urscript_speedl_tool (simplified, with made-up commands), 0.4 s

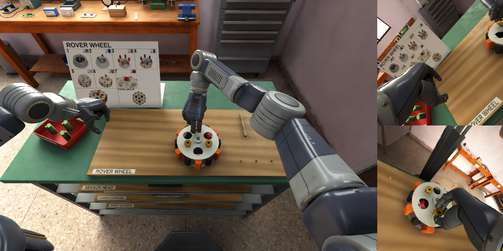R 36 533 410, 0 100 -1, -26 0 -96, 18, tips 14 30 124, 24 62 125, 6 64 125, -10 43 56, -22 41 51. L -294 465 365, 0 100 0, -26 0 -96, 23, tips 15 -20 125, 15 -73 126, 7 -44 74, -10 -40 66, -21 -39 60. Base. Head 0 52. Camera 639, 0 79 61, 100 0 0

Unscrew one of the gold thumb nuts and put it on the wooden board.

right: speedl(in_tool([0.000, 0.002, -0.006, 0.00, 0.00, 0.00]), a=5)
right: rq_move(248)
right: set_thumb([0.001, -0.001, 0.000])
right: set_index([0.000, -0.002, 0.000])
right: set_middle([0.000, 0.004, 0.001])
right: set_ring([0.000, 0.000, 0.000])
right: set_little([0.000, 0.000, 0.000])
left: speedl(in_tool([0.000, 0.000, 0.000, 0.00, 0.00, 0.00]), a=5)
left: rq_move(193)
left: set_thumb([0.000, 0.000, 0.000])
left: set_index([0.000, 0.000, 0.000])
left: set_middle([0.000, 0.000, 0.000])
left: set_ring([0.000, 0.000, 0.000])
left: set_little([0.000, 0.000, 0.000])
set_base([0.000, 0.000, 0.000])
set_head([0.00, 0.00])
